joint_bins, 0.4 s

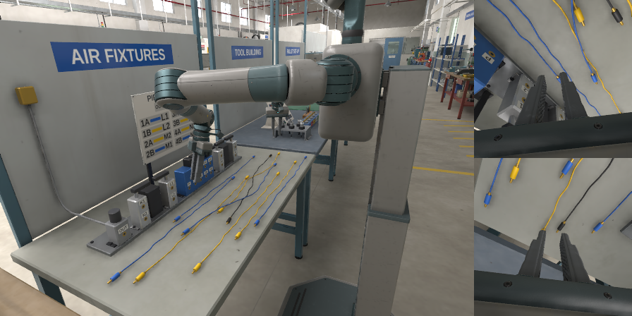R joints 25 68 -30 118 -124 99 -79, 489 -511 999, 11 -23 -97, 91 42 1, 25. L joints 92 27 -116 102 -104 76 -38, 607 178 975, 12 23 -97, -88 47 0, 25. Torso joints 857. Base. Camera -47 1017 1448, 44 -83 -35, -89 -45 -5

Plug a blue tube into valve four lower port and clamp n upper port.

152 83 107 71 87 127 149 50 112 132 123 104 115 126 161 49 128 128 128 128
